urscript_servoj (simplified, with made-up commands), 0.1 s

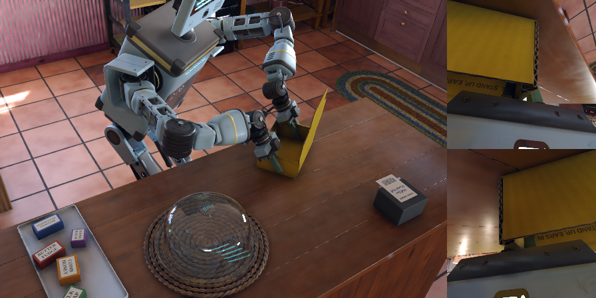R joints 119 37 -102 108 52 -68 78, 595 -142 26, 59 5 -81, -7 100 1, 9. L joints 138 18 -125 105 62 -59 100, 585 87 27, 58 3 -81, -3 100 2, 19. Torso joints 395. Base. Camera 936 -1364 1104, -33 71 -63, 89 45 5
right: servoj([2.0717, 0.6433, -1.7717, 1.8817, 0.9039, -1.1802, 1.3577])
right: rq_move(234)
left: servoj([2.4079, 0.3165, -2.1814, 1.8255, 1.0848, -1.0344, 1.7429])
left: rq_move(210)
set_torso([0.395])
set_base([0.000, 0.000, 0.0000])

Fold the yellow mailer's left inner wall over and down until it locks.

right: servoj([2.0634, 0.6678, -1.7729, 1.8663, 0.9318, -1.1505, 1.3229])
right: rq_move(254)
left: servoj([2.3668, 0.2966, -2.2090, 1.7895, 1.0680, -1.0419, 1.7441])
left: rq_move(215)
set_torso([0.394])
set_base([0.000, 0.000, -0.0002])
